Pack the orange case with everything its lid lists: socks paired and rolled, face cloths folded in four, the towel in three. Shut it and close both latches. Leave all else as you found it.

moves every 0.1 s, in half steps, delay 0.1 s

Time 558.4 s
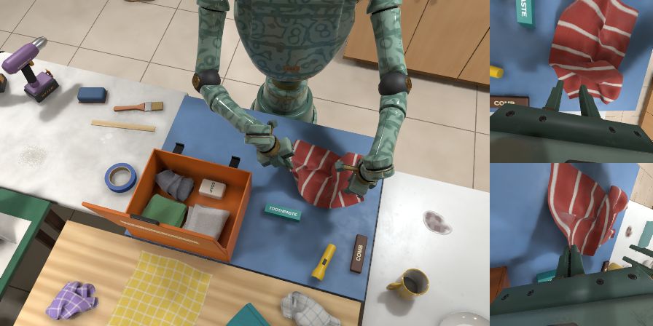C561 R533817419550587494587451511002e465779481 L578813400483597517542491590030e611762459

L489488526497476497503
L486496535496472498500
L485496536496470498503
L483498535499470499500e520524528
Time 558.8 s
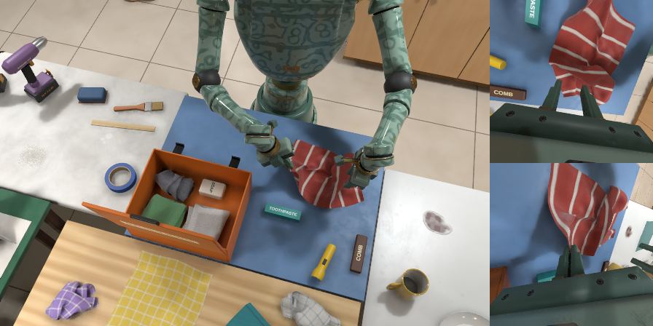C561 R533817419550587494586451511002e465779481 L577809404482598512527493596036e617765463

L483498535499470499503e516522526
L483496535497470500500
L486496535496470498503
L486498535496472498500
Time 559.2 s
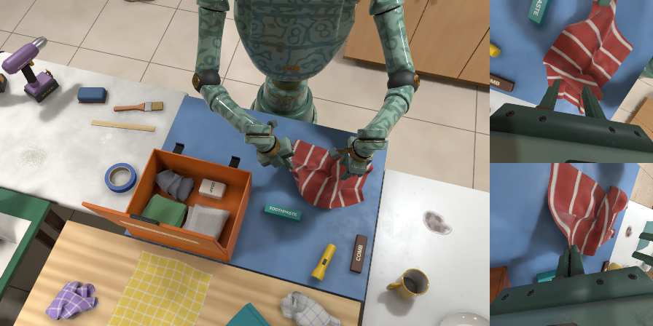C561 R533817419550587494587451511002e465779481 L573808412481598505504496600042e622770469

L485498533497472500503
L485496533499470499500
L485498533497470497500
L482506536500470497500
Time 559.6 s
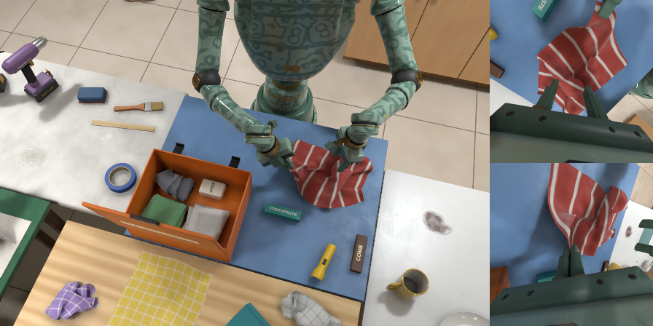C561 R533817419550587494587451511002e465779481 L570808419482598498481499598048e626772473

L477510537501468499500e494516514
L475514537503466497500
L475516537503466497500
L475514537503466497500
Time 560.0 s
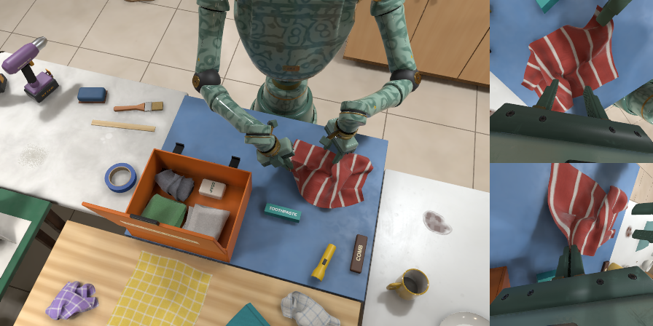C561 R533817419550587494587451510002e465779481 L565810427486599494457500590048e625775476

L476514539503468497500
L476514539503468497500
L473514539503466497500
L473514539503466497500
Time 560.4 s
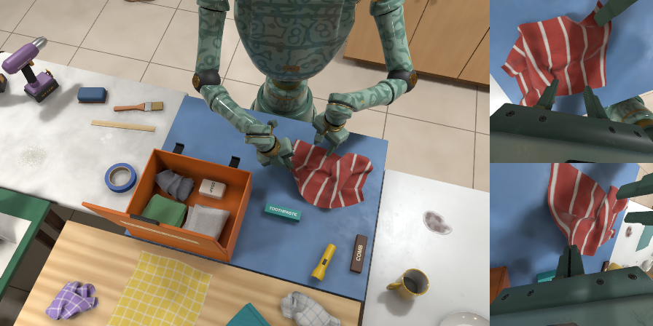C561 R533817419550587494587451511002e465779481 L560813435490599492436499577048e624778478

L476514539503466497500e480516511
L474514540503466497500
L475518537503468497500
L479532530503472497500
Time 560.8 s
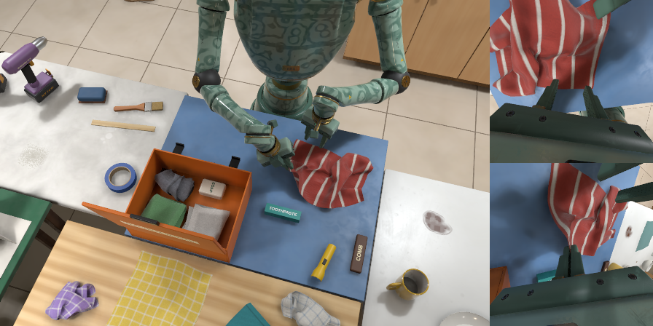C561 R533817419550587494587451511002e465779481 L554816444494600492418500557048e619781480

L484546523503476500500
L485550519503476500500
L487548518501480499500
L492530512500488500500
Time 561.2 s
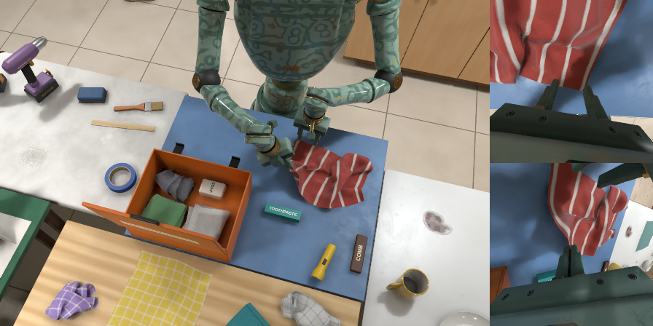C561 R533817419550587494587451511002e465779481 L550826450497600493408500539048e615785485

hold
hold
hold
L497518506501506499500
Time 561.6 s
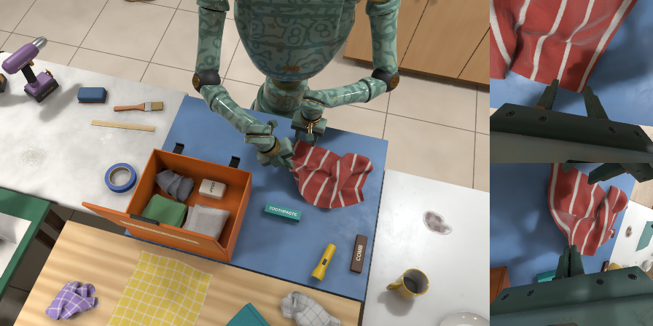C561 R533817419550587494587451511002e465779481 L549830451498600493406500534048e614786487

L495536510501510499500
L495542513503510500500
L498538513503510500500
L498528510
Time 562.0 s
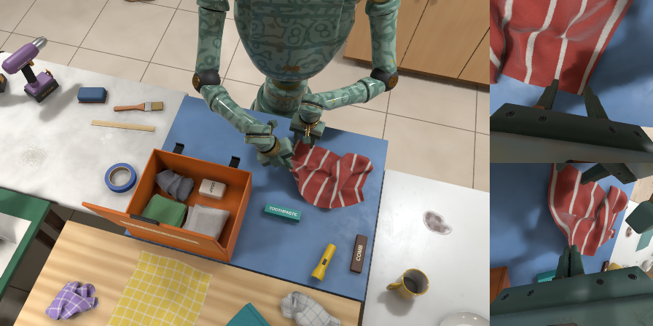C561 R533817419550587494587451511002e465779481 L548836453498600495408500539048e614787488

L500518503500502500500
L500512500
L500510500
L499506501
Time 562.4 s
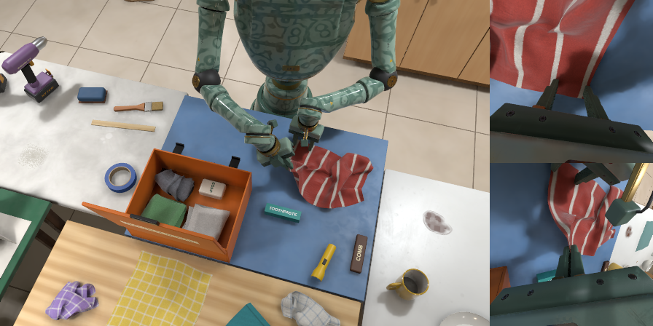C561 R533817419550587494587451511002e465779481 L548841454498600496409500542048e613788489

hold
hold
L501506501500500500490
L501504501500500500490
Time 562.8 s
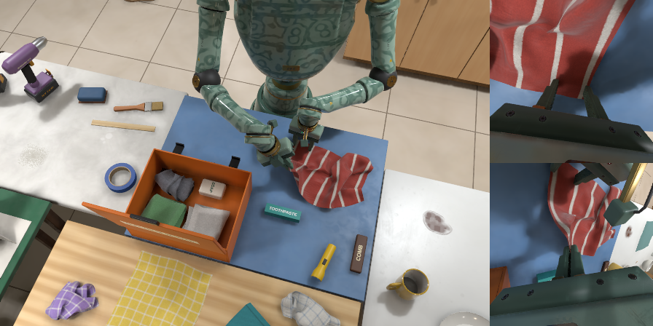C561 R533817419550587494587451511002e465779481 L548841454498600495409500542047e613788489

hold
hold
L501504501500500500490
L501504501500500500490
hold
